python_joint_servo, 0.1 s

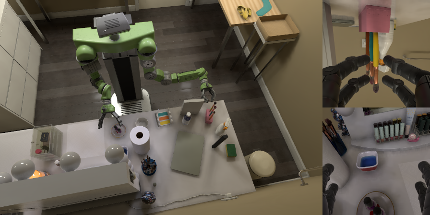R joints -22 -48 65 121 130 98 -97, 472 -126 181, 86 -1 -51, -8 -99 -12, 126, tips 18 -74 147, 18 74 147, -18 74 147, -18 -74 147. L joints 86 5 32 66 118 -105 -133, 359 650 106, 100 1 -7, -1 100 0, 19, tips 18 18 146, 18 -17 146, -18 -18 146, -18 18 146. Torso joints 543. Base. Camera 990 93 1472, -42 11 -90, 18 98 3
right.servo_j([-0.389, -0.835, 1.141, 2.106, 2.275, 1.713, -1.686])
right.gripper.move(0.126)
right.move_thumb(0.018, -0.074, 0.147)
right.move_index(0.018, 0.074, 0.147)
right.move_middle(-0.018, 0.074, 0.147)
right.move_ring(-0.018, -0.074, 0.147)
left.servo_j([1.509, 0.090, 0.566, 1.147, 2.068, -1.840, -2.323])
left.gripper.move(0.019)
left.move_thumb(0.018, 0.018, 0.146)
left.move_index(0.018, -0.017, 0.146)
left.move_middle(-0.018, -0.018, 0.146)
left.move_ring(-0.018, 0.018, 0.146)
torso.move(0.543)
base.move(0.000, 0.000, 0.000)

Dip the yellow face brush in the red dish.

right.servo_j([-0.390, -0.834, 1.141, 2.106, 2.274, 1.713, -1.686])
left.servo_j([1.446, 0.109, 0.520, 1.114, 2.078, -1.735, -2.410])
left.gripper.move(0.020)
left.move_index(0.018, -0.018, 0.146)
left.move_middle(-0.018, -0.018, 0.147)
left.move_ring(-0.018, 0.018, 0.147)
